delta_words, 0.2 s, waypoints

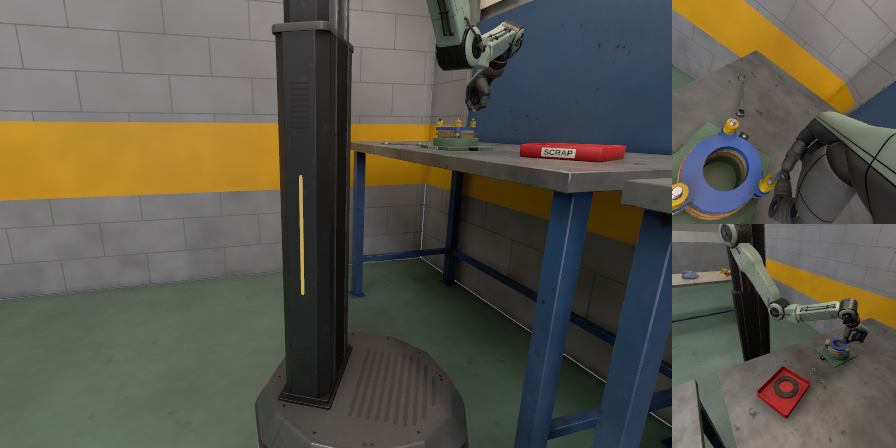R 508 -50 1420, 0 100 0, -17 0 99, 4, tips 22 39 128, 24 70 131, 8 54 76, -14 51 68. Base. Camera 942, 0 26 97, 100 -1 0

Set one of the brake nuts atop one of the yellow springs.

R left 2 down 10 away 5 ccw 5 close 4t501507497i501493496m500500500r500500500 B500500500
